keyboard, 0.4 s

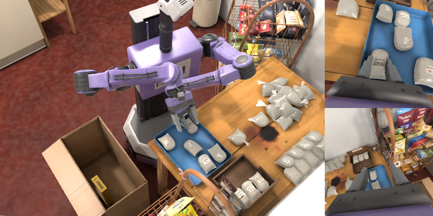R 107 1078 605, 33 67 -66, -90 0 -45, 63. L 149 1388 781, 41 76 -51, -78 0 -62, 38. Base. Camera 2178, 1 85 53, 100 -1 0

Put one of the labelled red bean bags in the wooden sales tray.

L> r47 x2
